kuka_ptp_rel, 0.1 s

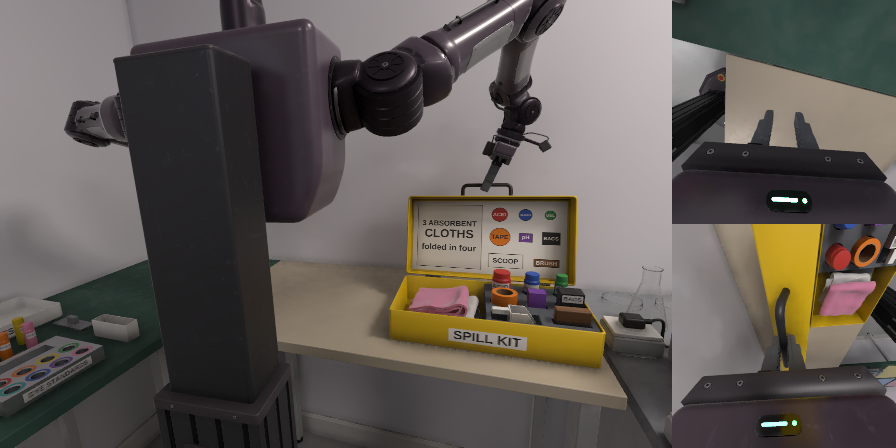R joints -41 133 13 76 -45 58 34, 534 -424 312, 3 38 -93, -100 9 0, 10. L joints 99 70 -123 124 -68 -11 54, 349 290 133, 0 1 -100, 100 6 0, 30. Torso joints 818. Base. Camera -511 -298 450, 94 27 -22, 27 -96 -5

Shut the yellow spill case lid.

R: PTP_REL {A1 2.38, A2 -0.95, A3 -0.75, A4 2.39, A5 -0.80, A6 -1.73, A7 -0.06}
R: GRIP(6.9)
L: PTP_REL {A1 0.01, A2 0.06, A3 0.00, A4 0.06, A5 -0.01, A6 -0.03, A7 0.00}
